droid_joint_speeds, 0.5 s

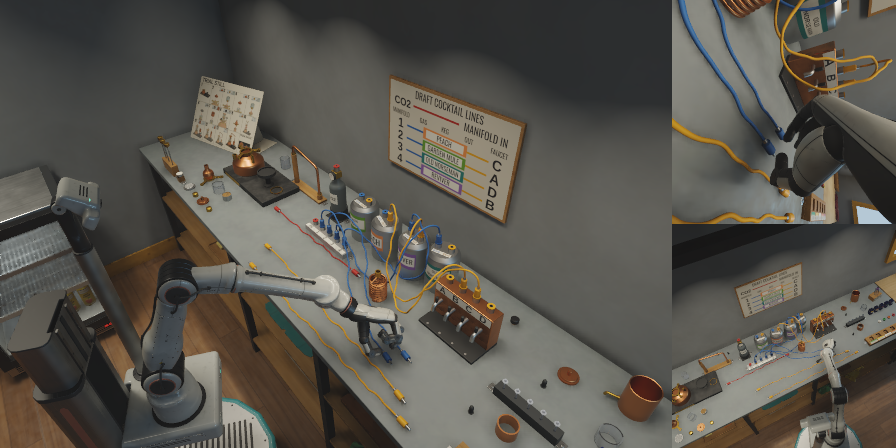R joints -1 15 102 -59 28 8, 737 -84 840, 14 -57 -81, 97 25 0, 11, tips 24 43 154, 25 90 155, 9 62 103, -14 57 92, -30 56 83. Torso joints 295. Base. Camera 461 -920 2029, 13 78 -61, 98 -21 -6

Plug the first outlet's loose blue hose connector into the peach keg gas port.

[-0.08, 0.11, 0.10, -0.72, 0.10, 0.68, 0.88, 0.000, 0.000, 0.000, 0.000, 0.000, 0.000, 0.000, 0.000, 0.000, 0.000, 0.000, 0.000, 0.000, 0.000, 0.000, 0.000, 0.000, 0.000, 0.000]
